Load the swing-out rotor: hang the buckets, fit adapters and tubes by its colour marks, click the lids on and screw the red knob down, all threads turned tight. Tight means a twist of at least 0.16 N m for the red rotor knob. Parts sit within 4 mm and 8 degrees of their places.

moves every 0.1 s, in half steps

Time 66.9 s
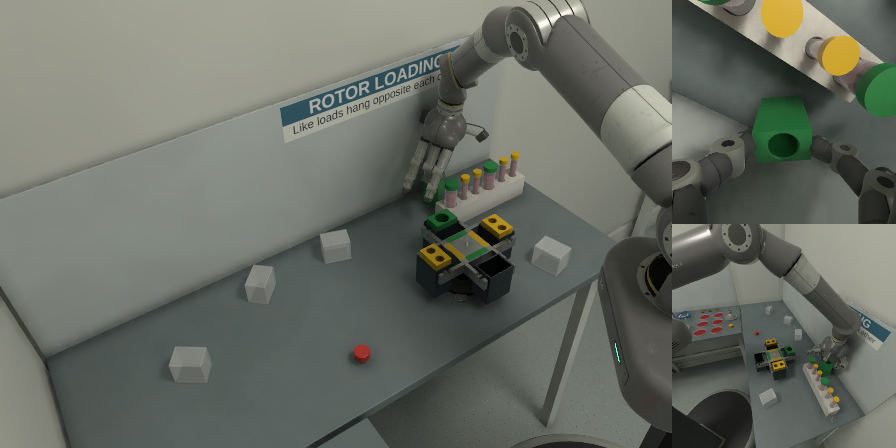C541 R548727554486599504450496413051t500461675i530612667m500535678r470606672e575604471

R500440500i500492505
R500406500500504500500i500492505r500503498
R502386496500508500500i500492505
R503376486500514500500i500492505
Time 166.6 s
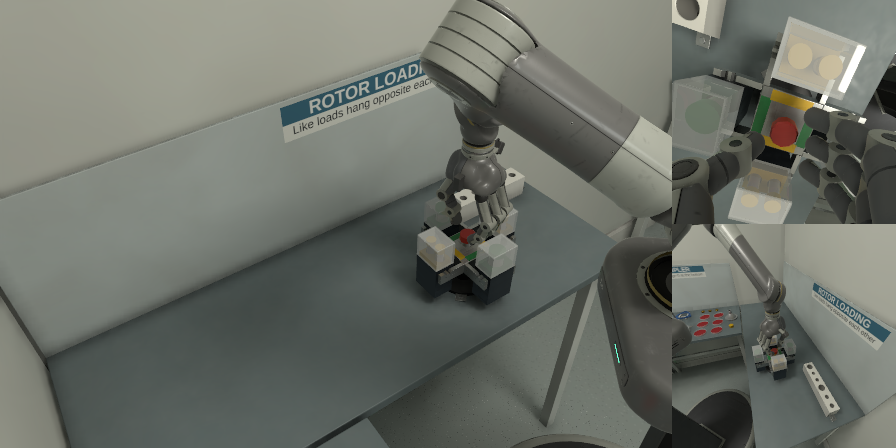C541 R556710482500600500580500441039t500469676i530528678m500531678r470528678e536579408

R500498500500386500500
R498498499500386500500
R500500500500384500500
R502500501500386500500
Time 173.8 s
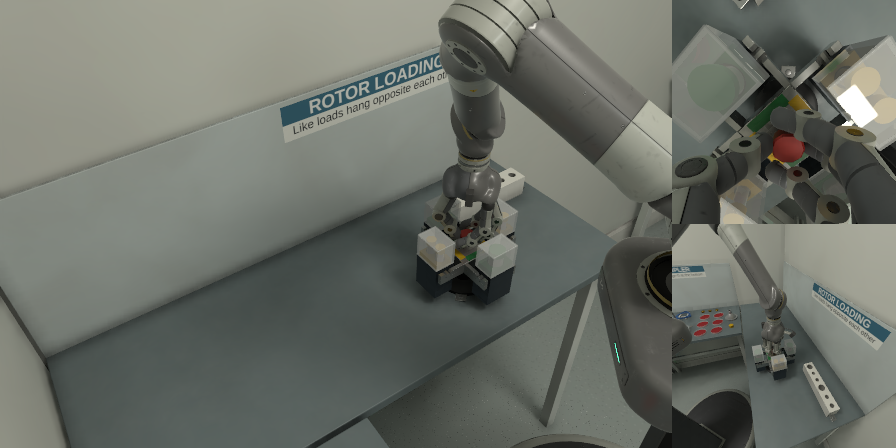C541 R555717483500600500594500466026t500478675i530496673m500528679r470492673e539578415

R504500500500608500500
R504500500500610500500
R504500497500612500500
R504500497500610500500
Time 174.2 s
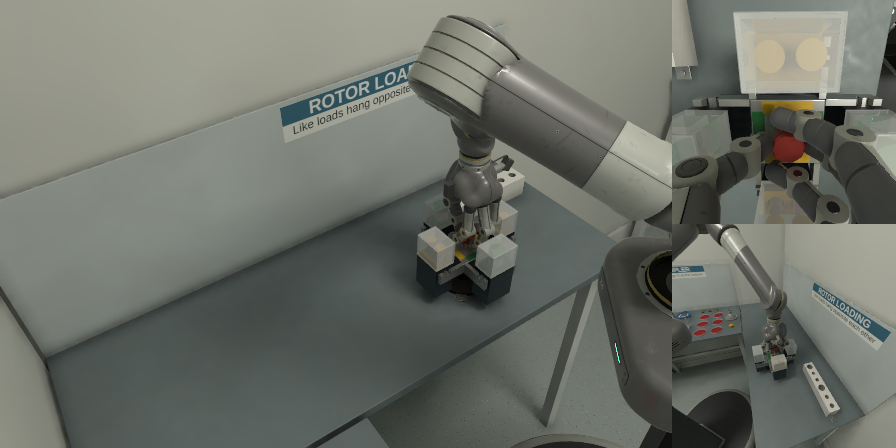C541 R556717483500600500538500407026t500478675i530496673m500528679r470492673e530589409

R502500496500608500500
R501500498502596501500
R499500497502556501500
R499500497500518500500
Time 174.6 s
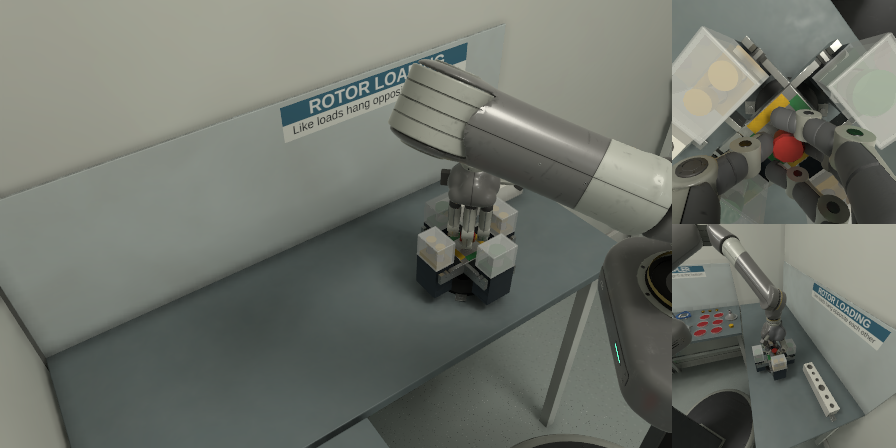C541 R556718483500600500473500404026t500478675i530496673m500528679r470492673e525597404

hold
hold
hold
R497498496t500515494m500482495r500499500
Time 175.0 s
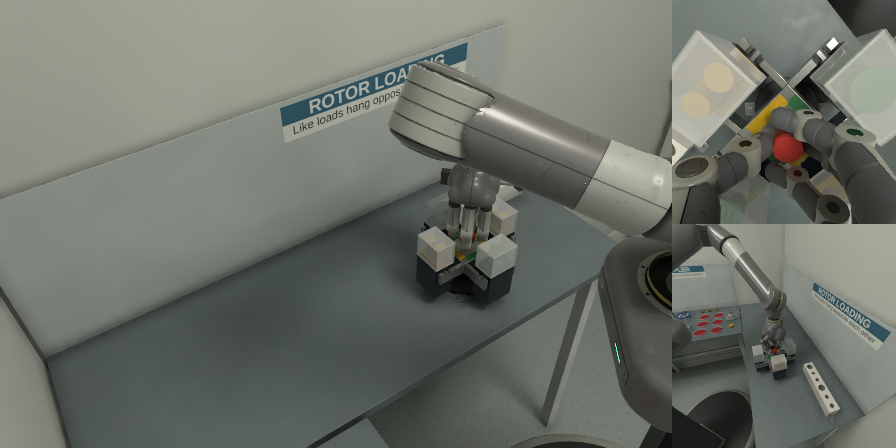C541 R556718483500600500472500404026t500478675i530496673m500528679r470492673e525598404

R497498494t500507498m500492498
R497498494t500499500m500501500r500501500
R497494494t500499500i500502500m500502500r500503500
R497482496t500498499i500504500m500504500r500504500
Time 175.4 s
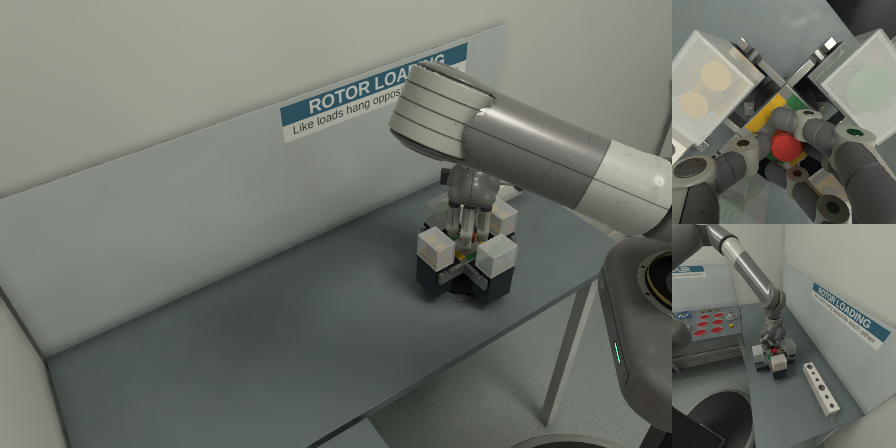C541 R556717483500600500472500404030t500475676i530496673m500529679r470492673e525597403

R499470497500492500500t500498499i500505500m500505500r500505500
R500464496500454500500t500490499i500521503m500509499r500521503
R501466498500412500500t500491500i500525504m500506499r500523503
R504480502498394499500t500495501i500525504m500501499r500525504
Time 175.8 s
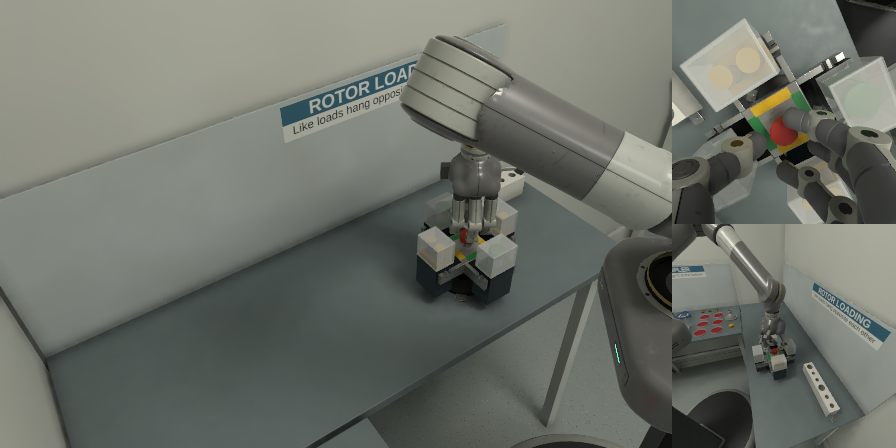C541 R556710482500600501506501400044t500469675i530512676m500536678r470508675e529587403

R502494501498392499500t500500501m500496500r500520503
R500500500500392500500i500508501m500493500
R500500500500392500500r500508501
R503500499500392500500
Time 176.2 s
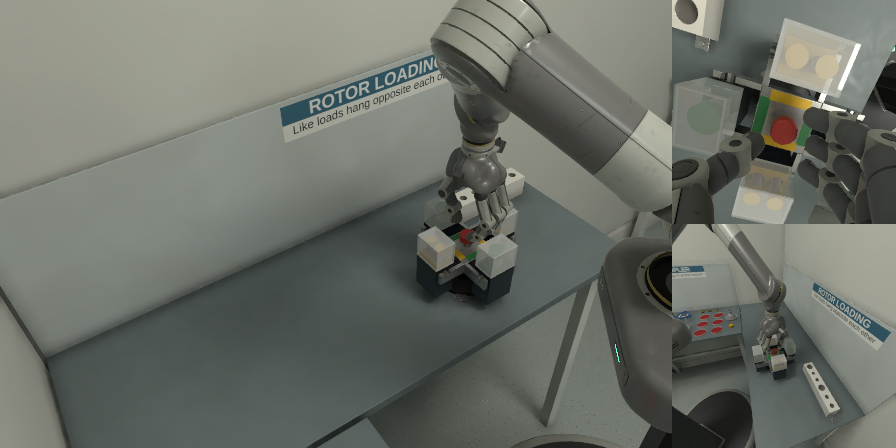C541 R556709482500600500572500430040t500468676i530527678m500532678r470526678e539576409

R500500500500392500500i500502500
R498498499500392500500m500499500
R498498499500392500500
R500500500500392500500
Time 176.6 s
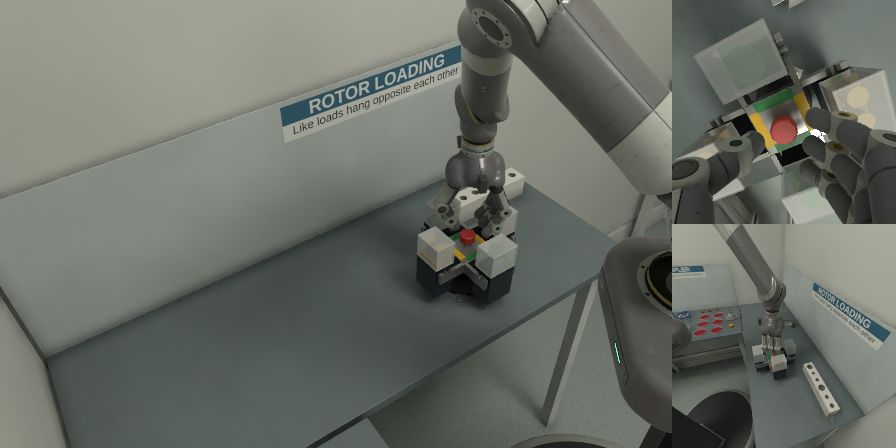C541 R556709482500600500600500507037t500468676i530529678m500529678r470529678e549567415

R502500501500392500500
R500500500500394500500
R500500500500394500500
R500500500500392500500
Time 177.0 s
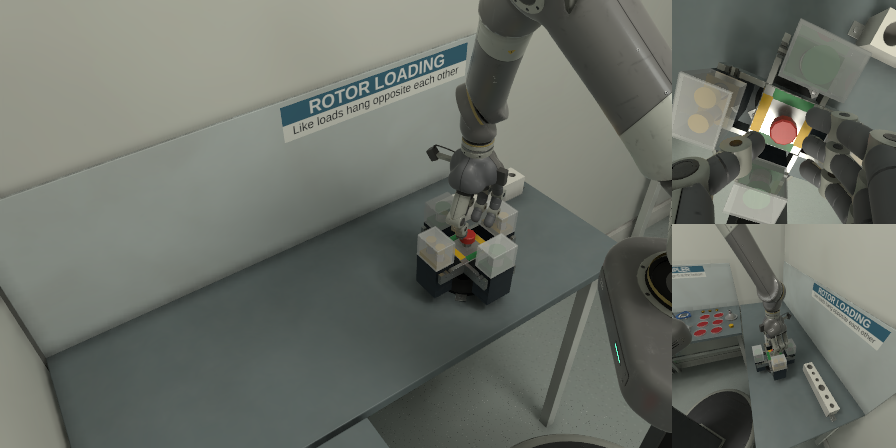C541 R556709483500600500553500585037t500469676i530529678m500529678r470529678e559562422

R500498500500392500500
R501498498498392499500
R500500500498392499500
R500500500500394500500
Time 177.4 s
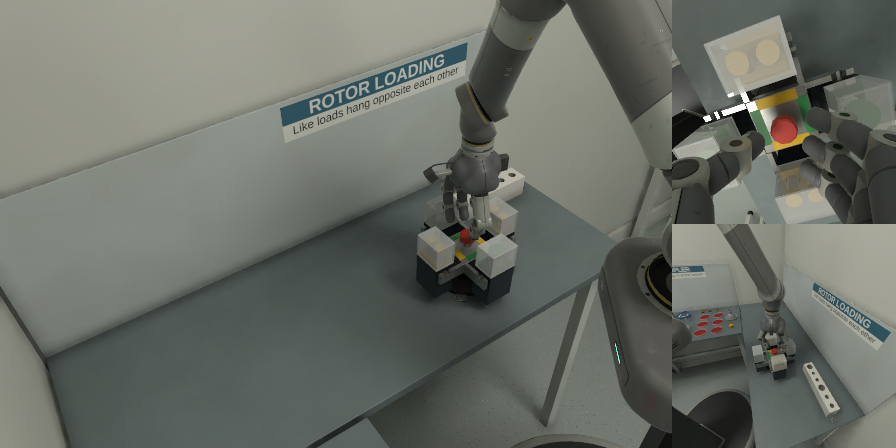C541 R556709482500600500472500596037t500469676i530529678m500529678r470529678e568559427

R500500500499394502500
R501500498500392500500
R500500500500392500500
R498500499498392499500
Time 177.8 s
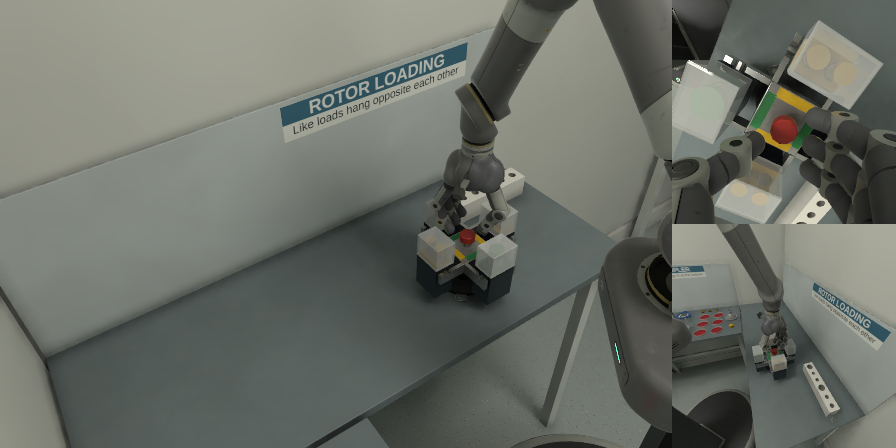C541 R556709482500600500415500553037t500469676i530529678m500529678r470529678e576557432

R500500500500392500500
R502500501500394500500
R501500498500394500500
R500500500500392500500
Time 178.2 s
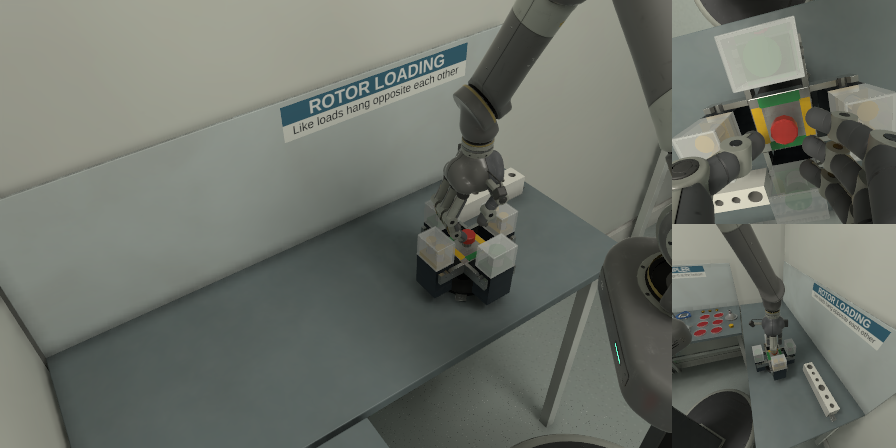C541 R556709482500600500407500463037t500469676i530529678m500529678r470529678e584557436

R500500500500392500500
R500500500500392500500
R500500500498392499500
R500500500498392499500
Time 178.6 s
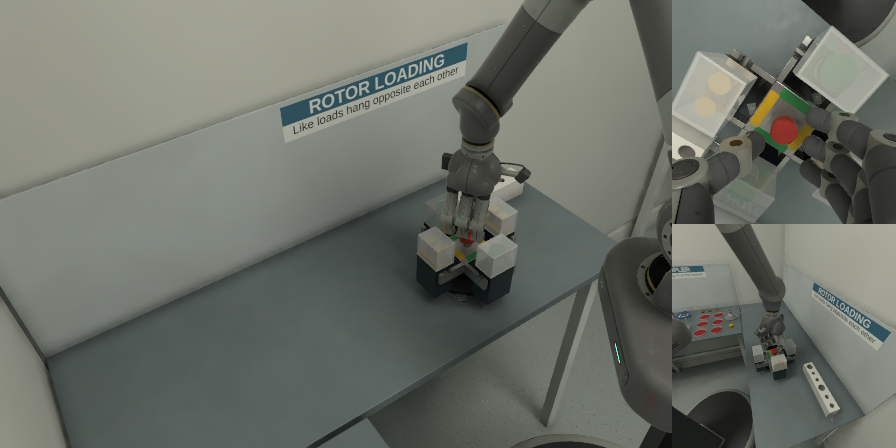C541 R556709482500600500466500406037t500469676i530529678m500529678r470529678e591557441

R500502500499394502500
R501510498499394502500
R501520498500400500500
R500528500500438500500
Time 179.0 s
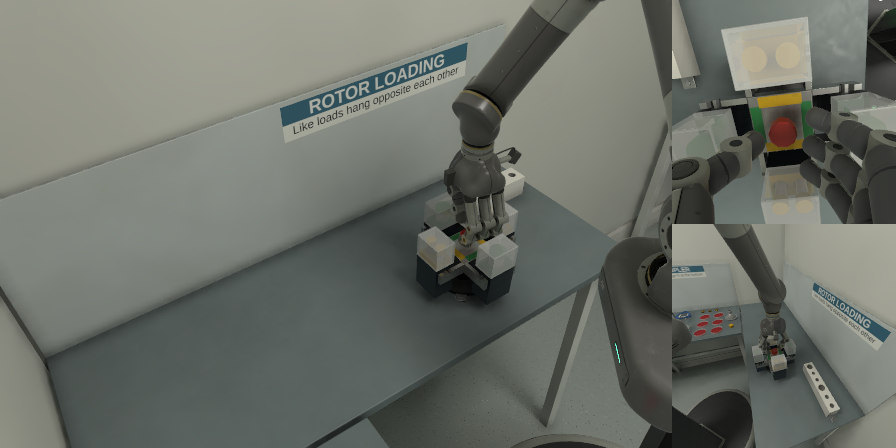C541 R556711482500600500545500411037t500469676i530529678m500529678r470529678e597560446

R500532500t500505500i500497500m500496500r500496500e504522525
R500522500i500496500m500495500r500495500e506516519
R500510500t500505500m500495500e507508513
Rt500500499i500496500m500495500r500495500
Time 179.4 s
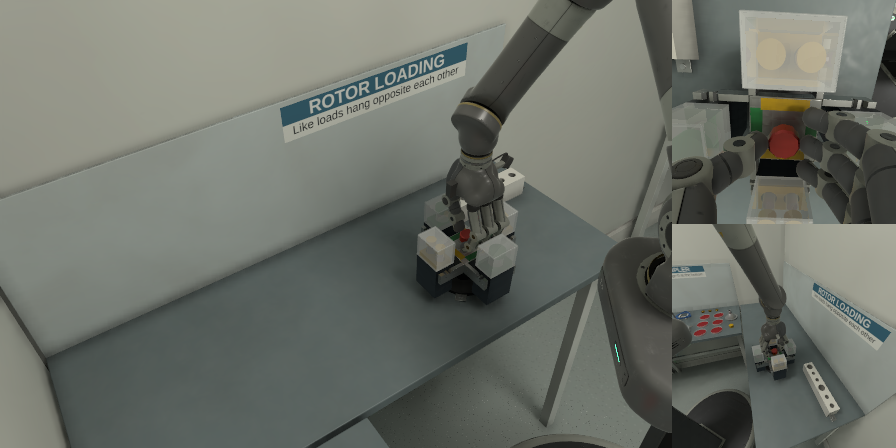C541 R556716483500600500552500415030t500472676i530526678m500526678r470525678e598563451

R501502498500500500500t500499500i500496500m500500499r500495500
hold
Ri500496500r500495500
Ri500496500r500495500
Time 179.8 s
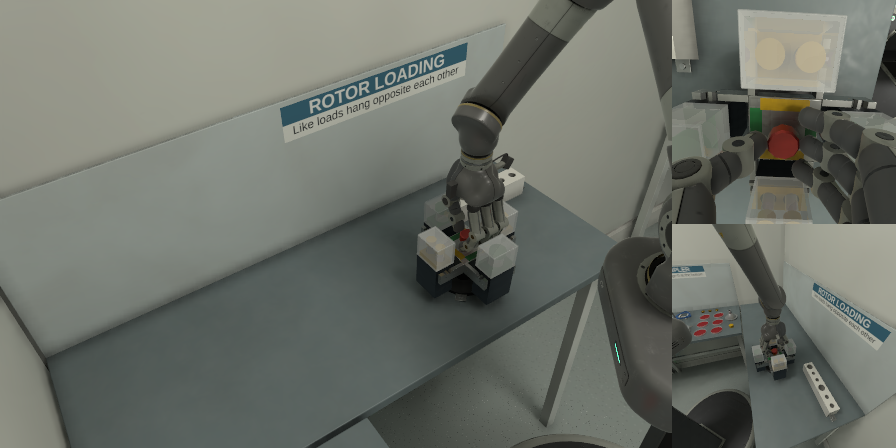C541 R556716482500600500552500415032t500471676i530522678m500526678r470520678e599563451

Ri500496500m500501500r500495500
R499500502i500496501r500495500
R498500504i500496501r500495500
R498500504i500496500r500495500
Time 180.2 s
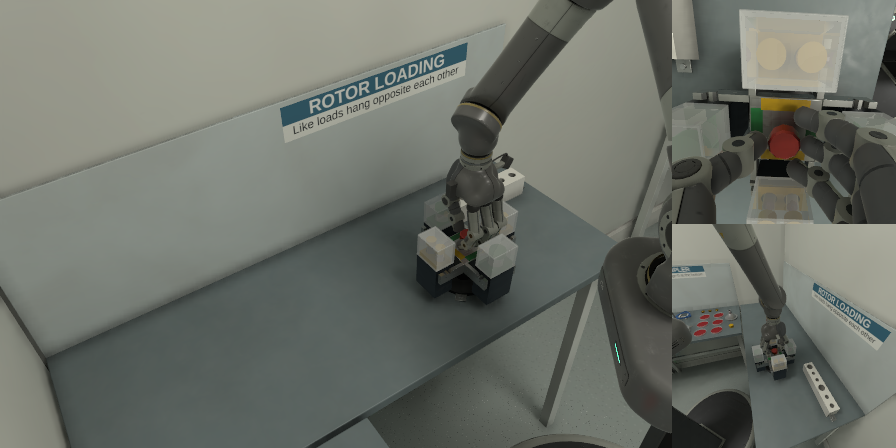C541 R556716483500600500552500415033t500471676i530518678m500527678r470514678e598564451

Ri500494500m500501501r500495500
Ri500494500r500495500
Ri500495500r500495500
R500500500500506500500i500494500
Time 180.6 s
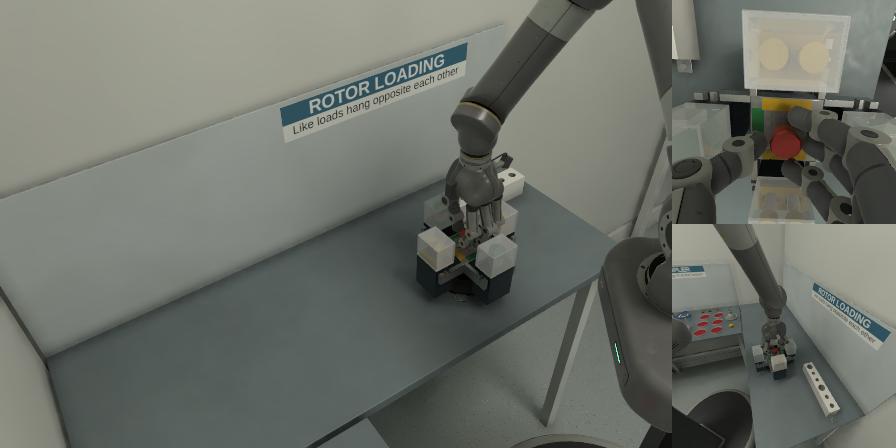C541 R556716483500600500552500415034t500471676i530512679m500529678r470508678e598564451

R500500500500514500500t500505499i500497499m500497499r500498499
R500500500500530500500t500514496i500494497m500492498r500495497
R500500500500550500500t500522492i500491495m500487496r500491495
R500500500500578500500t500521491i500491495m500486496r500490495
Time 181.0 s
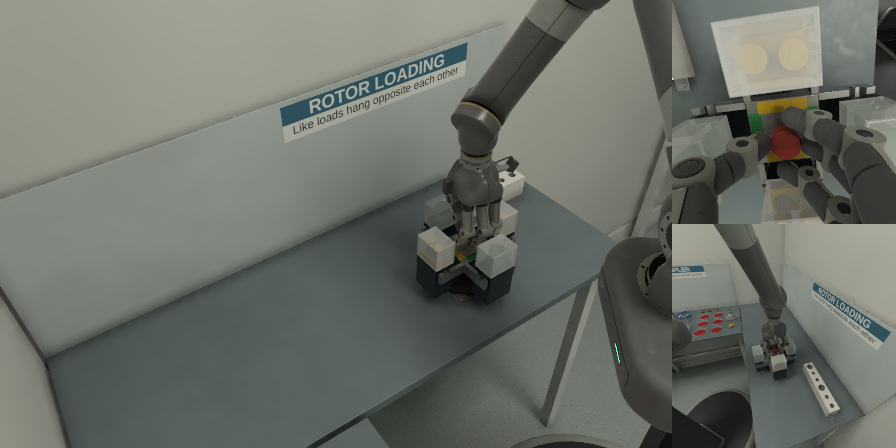C541 R556716483500600500536500407028t500475675i530507677m500527678r470505676e596563450

R503500499500600500500t500520492i500493497m500485496r500492497
R502498496500610500500t500518493r500496499
R502498496500612500500
R500500496501612498500i500499500m500483495
